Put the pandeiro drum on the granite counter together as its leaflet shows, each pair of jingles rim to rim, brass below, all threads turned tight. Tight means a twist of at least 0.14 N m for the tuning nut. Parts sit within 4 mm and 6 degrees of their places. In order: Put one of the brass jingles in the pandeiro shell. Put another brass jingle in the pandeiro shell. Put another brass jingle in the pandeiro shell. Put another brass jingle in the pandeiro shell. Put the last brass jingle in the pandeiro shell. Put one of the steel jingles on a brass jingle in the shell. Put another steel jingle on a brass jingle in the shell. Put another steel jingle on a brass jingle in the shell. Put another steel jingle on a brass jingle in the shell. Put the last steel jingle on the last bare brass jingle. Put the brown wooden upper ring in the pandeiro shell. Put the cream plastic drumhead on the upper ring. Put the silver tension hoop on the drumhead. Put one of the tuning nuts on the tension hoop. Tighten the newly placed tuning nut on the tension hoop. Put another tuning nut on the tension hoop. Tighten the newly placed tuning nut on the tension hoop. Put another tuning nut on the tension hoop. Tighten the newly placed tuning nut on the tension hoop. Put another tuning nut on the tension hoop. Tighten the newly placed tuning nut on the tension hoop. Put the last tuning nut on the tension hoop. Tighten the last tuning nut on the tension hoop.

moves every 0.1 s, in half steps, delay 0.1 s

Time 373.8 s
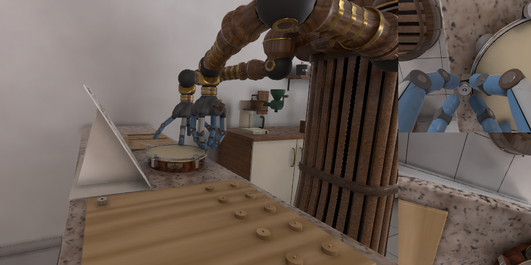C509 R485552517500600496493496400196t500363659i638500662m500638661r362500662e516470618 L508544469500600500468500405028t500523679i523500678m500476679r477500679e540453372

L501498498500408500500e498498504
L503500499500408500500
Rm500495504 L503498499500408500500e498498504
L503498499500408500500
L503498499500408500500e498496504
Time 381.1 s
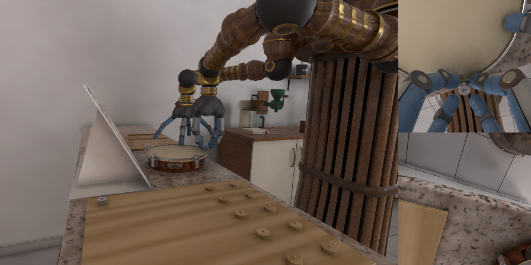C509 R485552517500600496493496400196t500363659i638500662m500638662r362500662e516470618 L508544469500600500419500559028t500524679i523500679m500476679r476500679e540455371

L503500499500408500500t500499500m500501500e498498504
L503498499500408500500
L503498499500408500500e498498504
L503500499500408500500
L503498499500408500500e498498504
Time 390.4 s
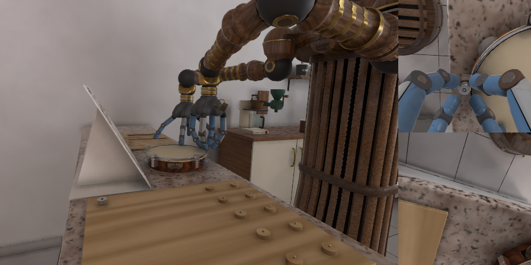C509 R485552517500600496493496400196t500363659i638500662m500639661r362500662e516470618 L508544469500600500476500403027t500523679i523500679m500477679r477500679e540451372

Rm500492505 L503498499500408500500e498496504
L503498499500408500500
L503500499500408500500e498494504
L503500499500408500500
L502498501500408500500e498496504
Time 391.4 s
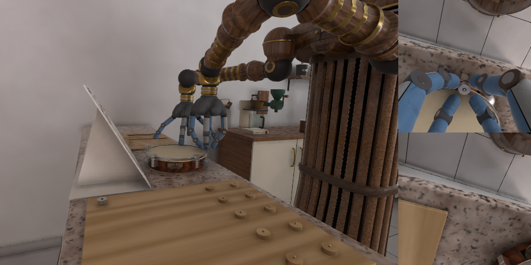C509 R485552517500600496493496400196t500363659i638500662m500638662r362500662e516470618 L508544469500600500600500499027t500523679i523500679m500477679r477500679e540446374

L503500499500410500500
L503496499502408501500e501490503
Rm501494505 L501498498502408501500
L502500496500408500500e500490504
Rm501494505 L503500499500408500500
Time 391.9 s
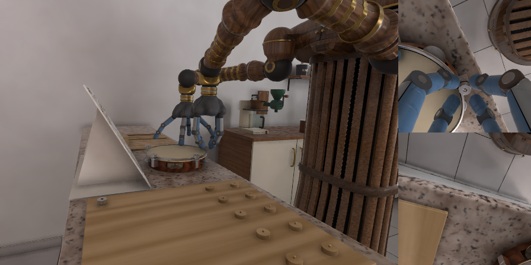C509 R485552517500600496493496400196t500363659i638500662m500639661r362500662e516470618 L508545469500600500564500577027t500523679i523500679m500477679r477500679e540443375

L502498501500408500500e499488506
L503498499500410500500
Rm500492505 L503498497500440500500
hold
hold
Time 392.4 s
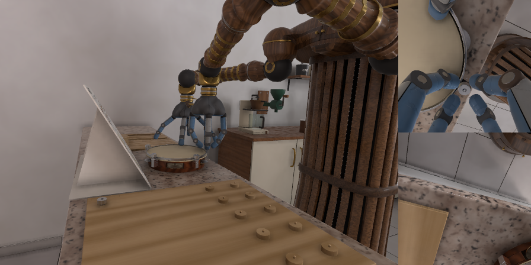C509 R485552517500600496493496400196t500363659i638500662m500639661r362500662e516470618 L508544469500600500497500600027t500523679i523500679m500477679r477500679e541440376

Rm500492505
L502498501t500498500i498500500m500502500r502500500
L502496501t500494500i494500500m500505500r505500500
L502494501
Lt500494500i494500500m500505500r505500500
Lt500494500i494500500m500505500r505500500
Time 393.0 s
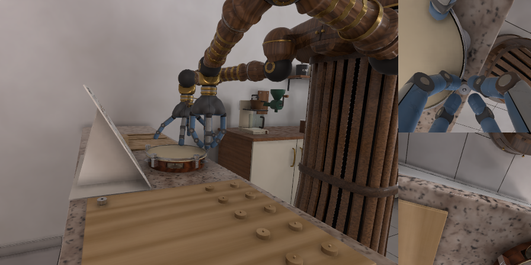C509 R485552517500600496493496400196t500363659i638500662m500638662r362500662e516470618 L508544469500600500498500600019t500519679i519500679m500480679r480500679e541440376

Lt500494500i494500500m500505500r505500500
Lt500494500i494500500m500506500r506500500
Lt500499499i498500499m500501499r506500499
L503500499500498500500t500494496i490500494m500509495r508500495
L503504499
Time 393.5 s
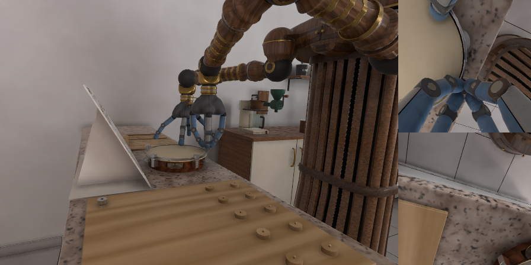C509 R485552517500600496493496400196t500363659i638500662m500638662r362500662e516470618 L508543469500600500498500600007t500512680i514500680m500485680r486500680e541440376

L501508498t500493497i490500495m500509496r508500495
Rm500493505 L503510499500514500500t500493497i490501495m501509495r509500495e497506503
L503514499500530500500t500493497i489500495m501510495r510500495e497508503
L503516499500554500500t500492496i488501494m501511494r511500494e496518498
L503516497500578500500t500492495i487501493m501513493r513500493e495524496
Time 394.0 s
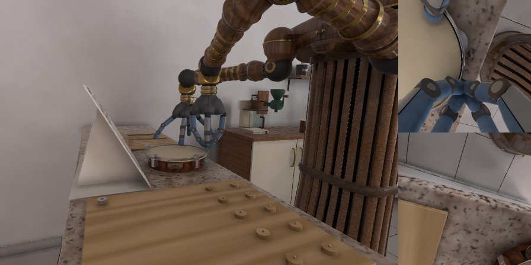C509 R485552517500600496493496400196t500363659i638500662m500638661r362500662e516470618 L508544469500600500508500600003t500510678i511499678m499487678r487500678e540439376

L503516497500590500500t500491495i486501492m502514492r514500492e496528494
Rm500492505 L502516496500592500500t500490494i485502491m502515491r515500491e497526497
L501516498501592498500i484502490m502516491r516500491e497522497
L501516498501594498500t500489493i483502489m502517490r517500490e496522498
L501516498500594500500i482502489r518500489e496522498
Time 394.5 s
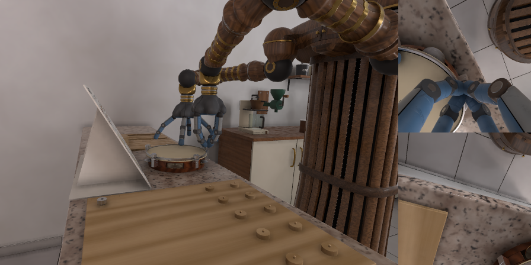C509 R485552517500600496493496400196t500363659i638500662m500638662r362500662e516470618 L508544469500600500579500562001t500509678i510498678m498488678r487500678e540443375

L503516499500592500500t500488493i481502488m502518489r519499489e496522498
Rm501493505 L501516498500592500500t500487492i480501487m502519488r520499488e496522498
L501516498500592500500t500486492i478501486m502520487r521499487e496522498
L501516498500592500500t500485491m502521486r522499486e496520498
L501516498500594500500i476501484m502522485r523499485e497522497
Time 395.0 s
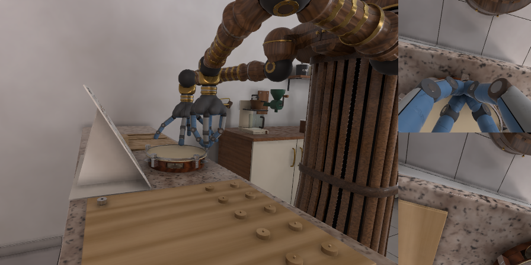C509 R485552517500600496493496400196t500363659i638500662m500638661r362500662e516471618 L508544469500600500597500478000t500509678i510499678m498489677r488501678e540446374

Rm501492505 L501516498500594500500t500484490i475501484m502523485r524499484e496522498
L501516498500592500500t500499500i498501499m502501499r502499499e497516501
L501516498501592503500t500493496i488501493m502511494r512499494e498516499
L501516498501592503500t500487491i479501486m502520487r521499487e498518499
L500516500500594500500t500484490i475502483m501524484r524500484e497518501
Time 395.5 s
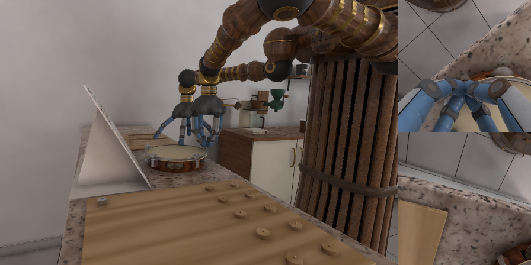C509 R485552517500600496493496400196t500363659i638500662m500638662r362500662e516470618 L508544469500600500544500410001t500509678i510498678m499488678r488500678e540448373

L500516500500594500500e497518501
L500516500500592500500t500484490e496518498
L500516500500592500500e497520497
L500516500502594501500e498516499
Rm501494505 L500516500502594501500e499516497
